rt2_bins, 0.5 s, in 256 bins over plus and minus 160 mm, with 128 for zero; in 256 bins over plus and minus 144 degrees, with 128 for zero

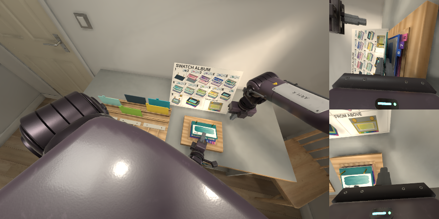R 595 -59 153, 1 0 -100, 45 -89 0, 0. L 434 15 84, 95 19 -23, -22 -11 -97, 5. Base. Head 39 58. Camera 109 42 753, 41 33 -85, 62 -78 0

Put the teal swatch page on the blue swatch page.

0 128 128 128 128 128 128 255 124 126 128 128 128 128 209 128 128 128 128 128
